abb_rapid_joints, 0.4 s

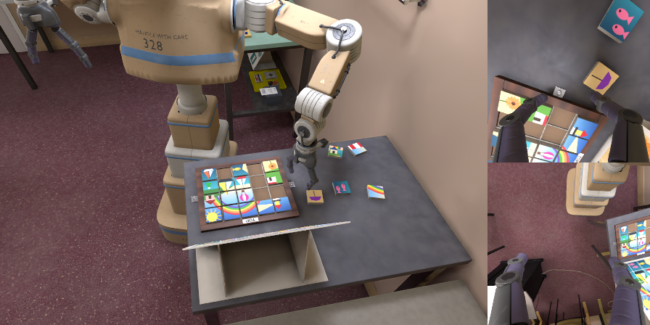R joints 153 15 -122 90 -85 59 60, 352 -209 434, 0 0 -100, 0 100 0, 126, tips 0 -74 146, 0 74 147. L joints 96 61 -120 94 -66 1 -16, 354 461 55, -1 1 -100, 74 67 0, 68, tips 0 43 146, 0 -42 147. Torso joints 531. Base. Camera 1008 372 860, -65 -10 -75, -14 99 -1
T_ROB_R: MoveAbsJ [153.5,15.5,-122.1,90.2,-84.5,58.7,59.6], vmax, fine, tool0;
T_ROB_R: g_MoveTo 126.1;
T_ROB_R: Set_thumb [0.0,-74.4,146.1];
T_ROB_R: Set_index [0.0,73.6,146.7];
T_ROB_L: MoveAbsJ [96.5,61.4,-119.8,93.6,-65.6,0.9,-15.9], vmax, fine, tool0;
T_ROB_L: g_MoveTo 68.0;
T_ROB_L: Set_thumb [0.0,42.6,146.2];
T_ROB_L: Set_index [0.0,-42.0,146.5];
Set_torso [530.9];
Set_base [0.0,0.0,0.0];

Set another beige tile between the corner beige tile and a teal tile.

T_ROB_R: MoveAbsJ [153.5,15.5,-122.1,90.3,-84.5,58.7,59.6], vmax, fine, tool0;
T_ROB_L: MoveAbsJ [95.0,57.3,-124.9,75.7,-59.7,9.4,-57.6], vmax, fine, tool0;
T_ROB_L: g_MoveTo 68.9;
T_ROB_L: Set_thumb [0.0,43.1,146.2];
T_ROB_L: Set_index [0.0,-42.5,146.6];
